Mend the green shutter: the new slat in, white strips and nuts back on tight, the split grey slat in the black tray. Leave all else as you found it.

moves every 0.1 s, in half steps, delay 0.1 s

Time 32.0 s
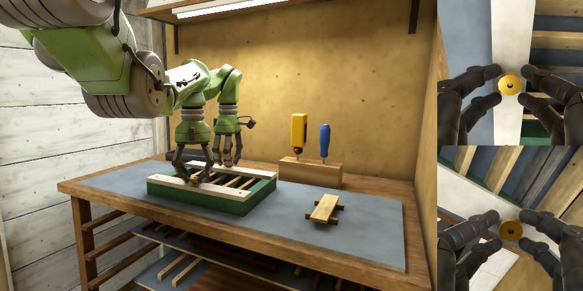C511 R483557432500600500600500502022t518481647i518518647m482519647r482482646e467499357 L507557471500600500451500413021t518519647i518482647m482482647r482519647e438504438

R499500498500508500500m500498500r500501500 L498498499502508499500i500501500m500501500
R498498499500546500500m500498500 L498496499502548499500i500501500
R498496499500590500500 L498496499500590500500
R498496499500610500500 L498496499498610501500
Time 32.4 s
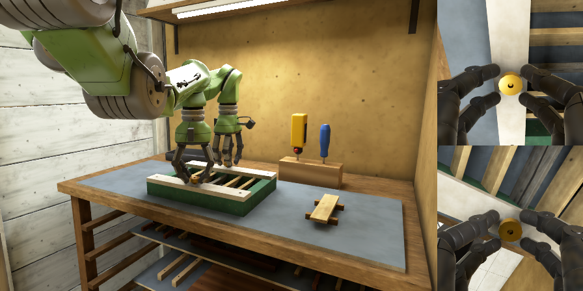C511 R484557432500600500599500488020t518482646i518518646m482519647r482481646e467499357 L507557471500600501439500421021t518518647i518481647m482482647r482518647e438504437

R499496498500612500500 L498496499500612500500
R499498498500614500500 L500498500500614500500
R498500499500614500500 L499500498500614500500
R498500501500614500500 L498498499500612500500
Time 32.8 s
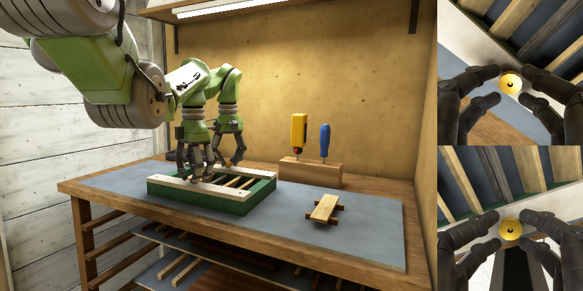C511 R484557432500600500558500419020t518482646i518518646m482518647r482482646e467503357 L507557471500600500400500492020t518518647i518482647m482482647r482518647e438503437

R498498499500614500500 L496498499500614500500
R498498499500612500500 L498498501500614500500
R499500498498612501500 L498500499500614500500
R499500498498614501500 L499500498500614500500
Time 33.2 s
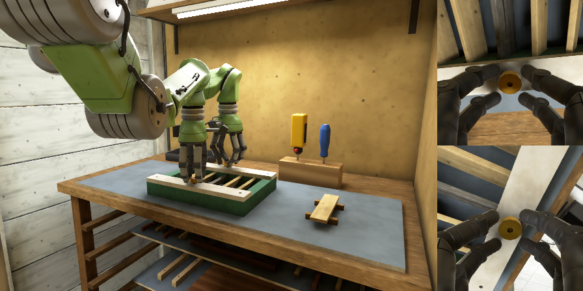C511 R484557432500600501478501402020t518482646i518518646m482518647r482482646e467507357 L507556471500600500428500569020t518518647i518482647m482482647r482518647e438502437

R498500501500614500500 L500498500500614500500
R498500501500614500500 L498498501500614500500
R499498498500612500500 L498498499500612500500
R498498499500614500500 L498498499500612500500
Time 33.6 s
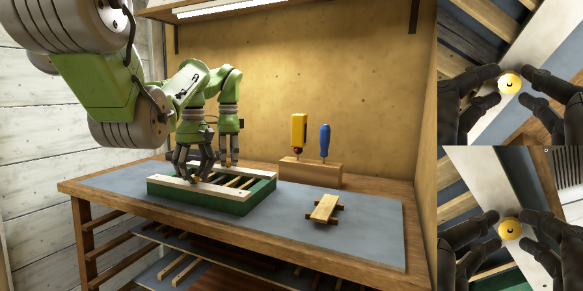C511 R484557432500600500412500452020t518482646i518518646m482518647r482482646e467511358 L507557471500600500504500600020t518518647i518482647m482482647r482518647e438501438

R498500499500614500500 L498500499500614500500
R498500499500612500500 L498500499502614499500
R500500500500612500500t500502500i500498500m500497500r500502500 L498500499502614499500t500497500i500503500m500503500r500497500
R500502500498614501500t500504500i500496500m500495500r500504500 L498500499500612500500t500495500i500505500m500505500r500495500
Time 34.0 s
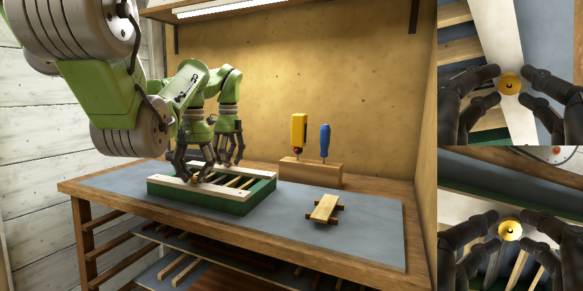C511 R484557432500600501406500533020t518482646i518518646m482518647r482482646e467514359 L507557471500600500577500564020t518518647i518482647m482482647r482518647e438499437

R498502499498614501500t500504500m500495500r500505500 L500500500500614500500t500495500m500505500r500495500
R498502499500614500500t500504500i500496500m500495500r500505500 L498502501500614500500t500495500i500505500m500505500r500495500
R498502499502606499500t500504500i500496500m500495500r500505500 L498502499500606500500t500495500i500505500m500505500r500495500
R499502498500566500500t500504500i500496500m500495500r500505500 L498500499500566500500t500495500i500505500m500505500r500495500
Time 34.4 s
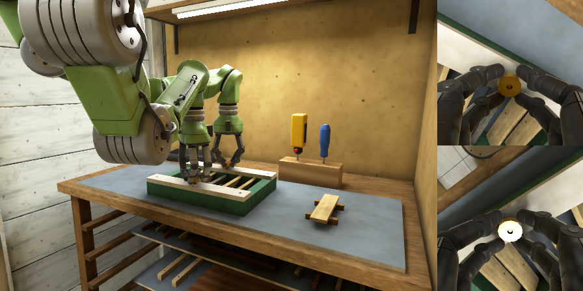C511 R484557432500600500463500593012t518486646i518514646m482513647r482486646e467518360 L507557471500600500599500485010t518513647i518487647m482487647r482513647e438498437

Rt500504500i500496500m500495500r500505500 L499498498500524500500t500495500i500505500m500505500r500497500
Rt500504500i500496500m500494500r500505500 Lt500495500i500505500m500501500r500500499
R498498499500500500500t500499500i500496500m500495500r500505500 Lt500499500i500506500r500500499
Rt500501500i500499500m500498499r500501500 Lt500497498i500504498m500507497r500492497
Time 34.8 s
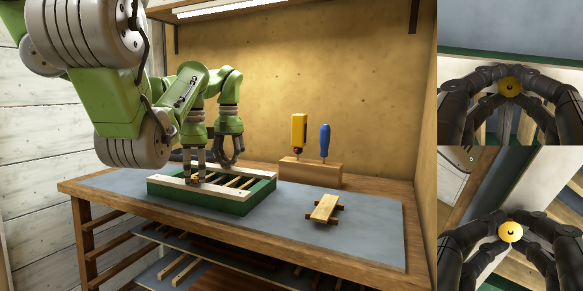C511 R484558432500600500491500600004t518490647i518510647m482508647r482492647e467519360 L507558471500600500590500457000t518507647i518492647m482490647r482511647e438497437

R498500501500492500500t500504498i500494497m500493496r500506497 L498500499500492500500t500494497i500507496m500512495r500487496
R498500499500452500500t500506497i500493496m500492495r500507496 L498498499500454500500t500494497m500510496r500490497
R498498499502410499500t500506498i500493497e500498500 L498498501500412500500r500493498e501496502
R498498499502392499500m500493497 L498498501499390498500r500496498
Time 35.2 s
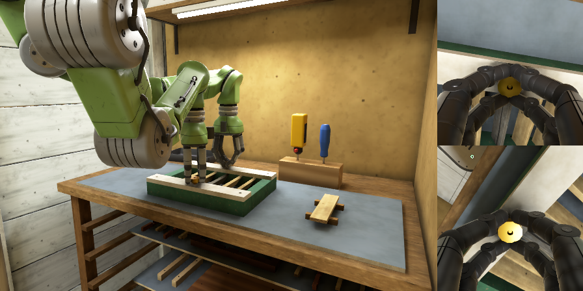C511 R484558432500600500477500597000t519492646i518508646m482506646r482493646e467519360 L507558471500600500595500470000t519506646i518493646m482493646r482506646e438497437

R499498498500388500500r500507497 L498498499502386499500m500508497r500495498
R499498498500386500500i500493497m500492497r500508497 L498498499500386500500t500495498i500507497m500509496r500494498
R498498499500386500500t500503499 L500498500500386500500t500494498i500508497m500510496
R498498499499386498500 L500498500500386500500
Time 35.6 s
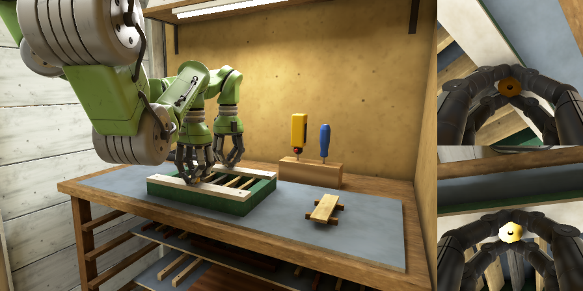C511 R484558432500600500413500549000t519494645i518508646m482506646r482493646e467517359 L507558471500600500587500550000t519506646i518493646m482493646r482506646e438498437

R499498498499386498500 L498498499500386500500m500509496
R499498498500386500500 L498498499500386500500r500492496
R499498498500386500500 L499498498500386500500
R499498498500386500500 L499498498500386500500
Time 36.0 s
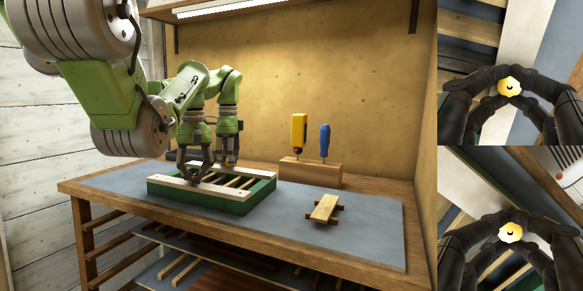C511 R484558432500600500405500468000t519494646i518508646m482505646r482493646e467514359 L507558471500600500520500598000t519506647i518493646m482493646r482506646e438500437

R499498498500386500500 L499498498500386500500r500493497
R499498498502386499500 L500498500500386500500
R499498498502388499500 L500498500500388500500
R499498498500388500500 L499498498502388499500
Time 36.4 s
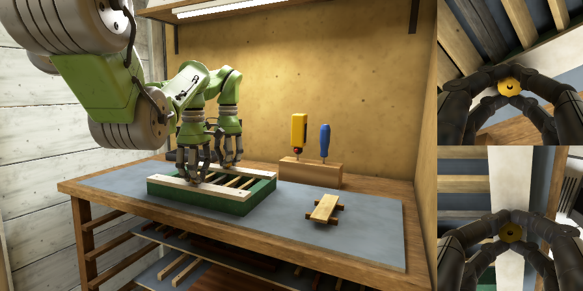C511 R484558432500600500462500408000t519494646i518508646m482505646r482493646e467511358 L507558471500600500440500580000t519506647i518493646m482493646r482505646e438501437

R499500498500386500500 L500498500502386499500
R498500501500386500500 L498498501500386500500
R498498499500386500500 L498498501500386500500
R498498499500386500500 L498500499500386500500
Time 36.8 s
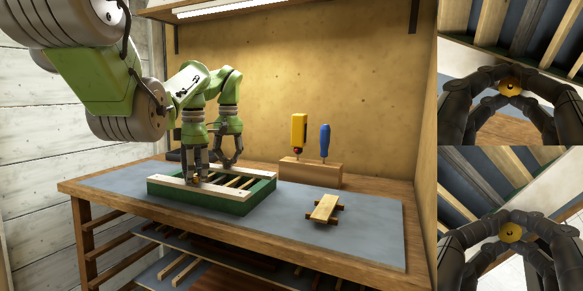C511 R484558432500600500543500410000t519494646i518507645m482505646r482493646e467507357 L507558471500600500400500509000t519506647i518494646m482493646r482506646e438503437

R499500498500388500500 L499498498499386498500
R498498501500388500500 L498498499499386498500
R498498499500394500500 L498498499500394500500
R499490498502432499500 L498492501500434500500
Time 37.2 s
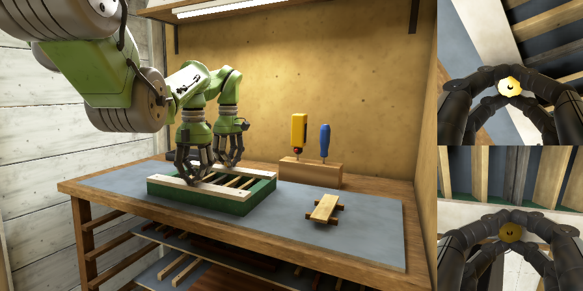C511 R484558432500600500596500472000t519494646i518507645m482505646r482493646e467504357 L507558471500600500427500432000t519506647i518494646m482493646r482506646e438504438

R499482498 L499482498502476499500
R498472499500496500500t499502499i500495498m500494497r500507497e501468502 L498470499i500507497m500507497r500494497e502500499
R498468499t499501499i500497499m500495498r500505498 L498466499t499496498i500505498m500506498r500495498
R498478499 L498478501
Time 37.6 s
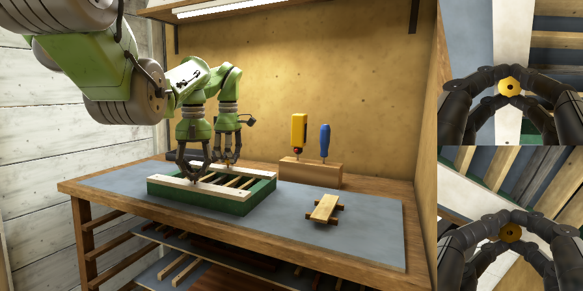C511 R484554432500600500600500502000t519494646i518507645m482505646r482493646e467500356 L507554471500600500451500413000t519506647i518493646m482493646r482506646e438504437

R498492501500502500500t500502499i500496498m500494497r500506497 L498492499
Ri500496499m500495498r500505498
Lt500496498
R501498498500504500500 L496498501500502500500
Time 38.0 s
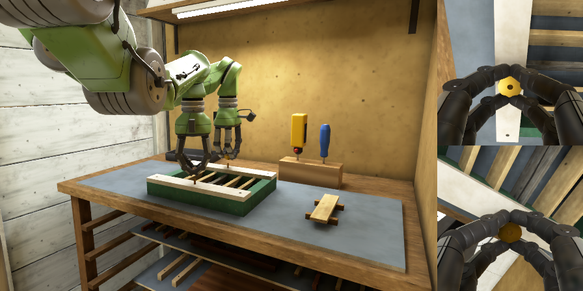C511 R484552432500600500600500502000t519493646i518507645m482506646r482493646e467498357 L507552471500600500450500413000t519506647i518493647m482493646r482506646e439503438

R522498496500522500500 L477498508500514500500
R548498493500544500500 L453498517500528500500
R575498492500568500500 L431500527498544501500
R593498491499584498500 L415498536498554501500i500506497m500507497
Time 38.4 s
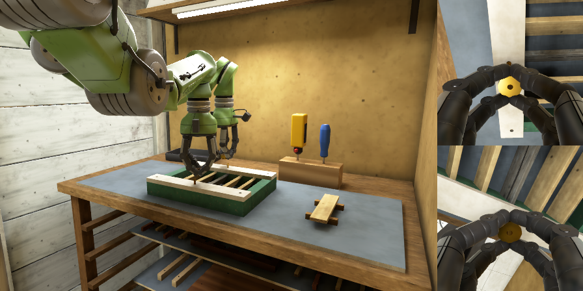C511 R489552431500600500599500485000t519493646i518507646m482506646r482493646e467498358 L502552473500600500442500419000t519506647i518493647m482493646r482506646e435505438

R601500489499592498500i500496498m500494497r500506497 L407500538500558500500t499495498i500507497r500494497
R603498488499596498500i500495498m500493497r500507497 L405500539501560502500t499494498i500508497m500508497r500493497
R603498488499596498500t500503498i500494497m500492496r500508496 L405500539501562502500i500508496m500509496
R604498488499594498500m500492497 L407498538501562502500t500494497r500492497
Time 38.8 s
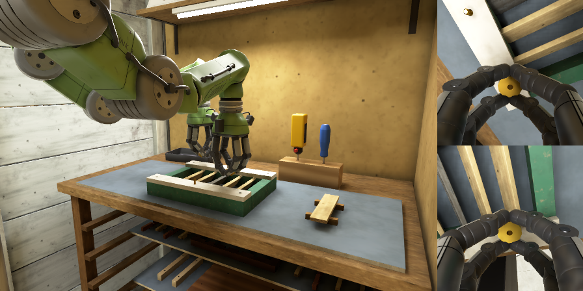C511 R510552429499600500569500427000t519493646i518507646m482506646r482493646e472500363 L484552481501600500414501450000t519506647i518493646m482493646r482506646e423510438

R604498488499594498500 L405500539499562502500
R603500488499594498500r500508497 L407504538499560502500
R594514488499588498500 L418520535501554502500
R580530490499576498500 L433540527501544502500
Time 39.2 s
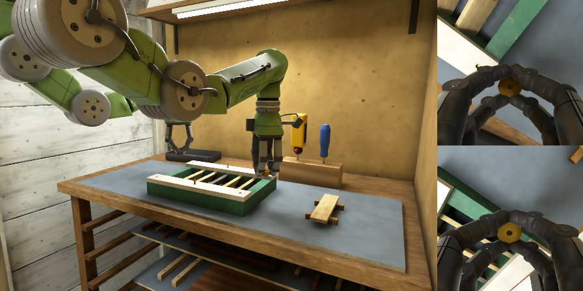C511 R533552427499600500505500400000t519493645i518506645m482505646r482493646e482501370 L464552490501600499400501493000t519505646i518493646m482494646r482506646e412512437

R552554494499548498500 L459560516501526502500
R522570498501522498500 L483570507500510500500
R504564499 L496560499
R498546499 L497542497
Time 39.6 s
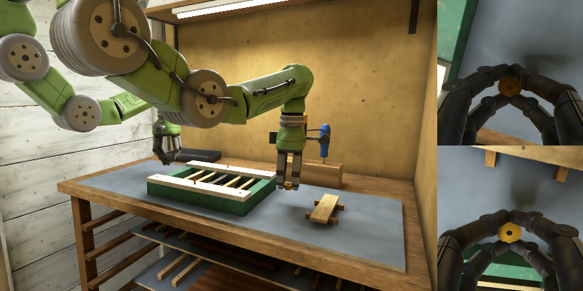C511 R545563425499600500467499405000t519493645i518506645m482505646r482493646e489505373 L455564494500600499401500515000t519505646i518493646m482494646r482506646e407515436

R496532499 L498526499
R496524499i500495498 L498520499i500508497
R498512499t499500500i500499499m500498498r500503498 L499512498t499499499i500503498m500503498r500497498
R499504498t499493501i500507501m500507500r500494500 Lt499508500i500494500m500494500r500507500
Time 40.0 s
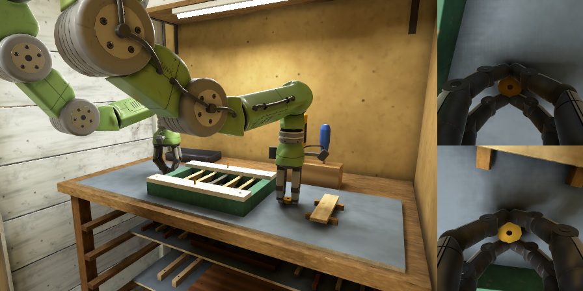C511 R545571425499600500467500406000t519493645i518506645m482505646r482493646e489508373 L454571494500600499401500515000t519505646i518493646m482494646r482506646e406517435

Rt500488501i500513501m500513500r500489500 Lt499513500i500488500m500488500r500513500
R498498501t500496502i500505502m500506501r500496501 L498498499t500503501i500497501m500497501r500504501
R498484501t500494501i500507501m500508501r500493501 L498484499t500504501i500495501m500494501r500506501
R498468499t500492500i500510500m500509500r500491500 L498468499t500507500i500492500m500492500r500508500
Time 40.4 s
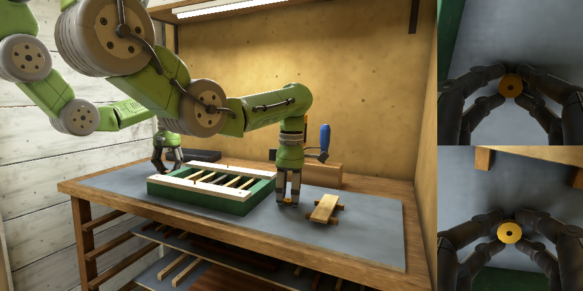C511 R545572425500600500467500405014t519484646i518514646m482514646r482486646e488508372 L455572494500600499401500514013t518515647i518486646m482486646r482514646e406517435

R499454498499506498500t500486500i500515500m500515500r500485500 L500454500t500514500i500486500m500486500r500513500
R499444498500512500500t500484500i500517500m500517500r500483500 L499446498t500517500i500483500m500483500r500517500
R499432498500518500500t500487500i500514500m500514500r500486500 L499432498t500515500i500484500m500484500r500516500
R498426499498522501500m500509500 L498426499
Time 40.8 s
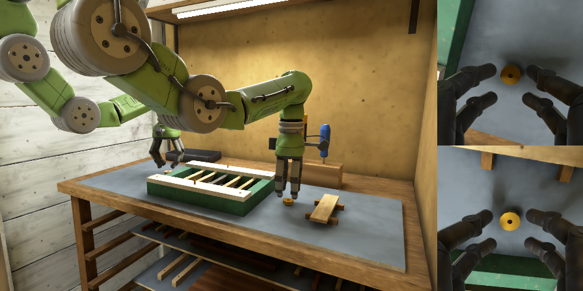C511 R545563425500600501463501407040t518472647i518528647m482527647r482473647e488506372 L455563494500600500401500514036t518527647i518475647m482475647r482525647e407515435

R498436499498520501500 L500434500
R500452500500516500500 L500452500r500502500
R500474500 L500474500
hold
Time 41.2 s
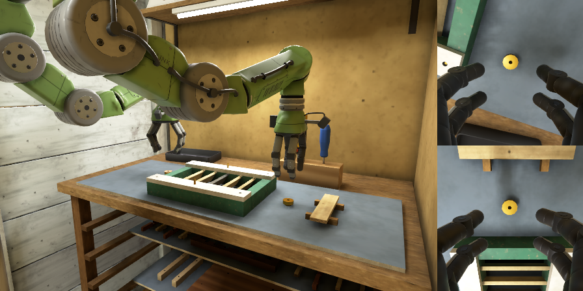C511 R545550425500600500450500413056t518464647i518536647m482536647r482465647e489501373 L455549494500600500401500514056t518536647i518464647m482464647r482536647e408511437

hold
hold
R471500500 L520500488500524500500
R441500504e484506494 L546500477500552500500e520484499
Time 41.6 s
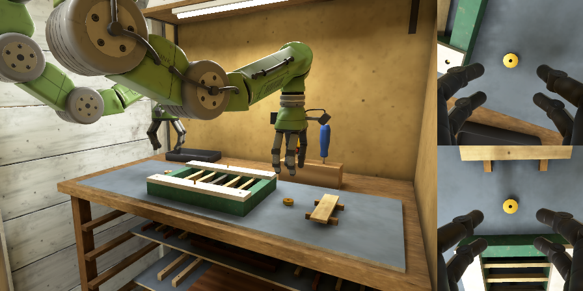C511 R545549426500600500450500414056t518464647i518536647m482536647r482464647e489501374 L455549494500600499401500514056t518536647i518464647m482464647r482536647e408510437

R413500508e455512479 L570500468502578499500e515488500
R396500508 L585500462502594499500
R388502508 L594500457500600500500
R389500510 L596498457499602498500
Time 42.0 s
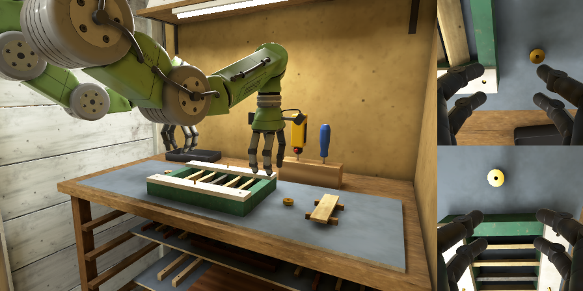C511 R528549427501600500450500414056t518464647i518536647m482536647r482464647e480503369 L469549488499600500422500563056t518536647i518464647m482464647r482536647e414507437

R387502511499502502500 L594502457499602498500
R387502513 L594502457499602498500
R387502513 L593500460499602498500
R391500510 L589500461501598498500
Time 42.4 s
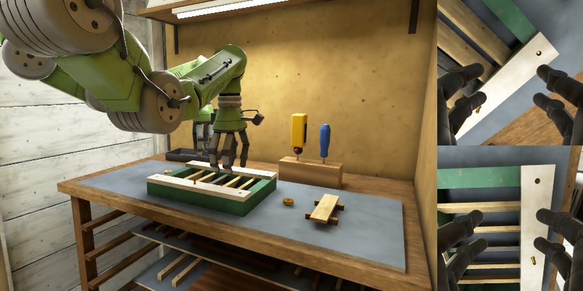C511 R504549430501600500449500414056t518464647i518536647m482536647r482464647e471506363 L489550479499600500487500599056t518536647i518464647m482464647r482536647e426502438

R408500507 L575498465501582498500
R431500507 L555498472499562498500
R462502504 L529498486499534498500
R486500502
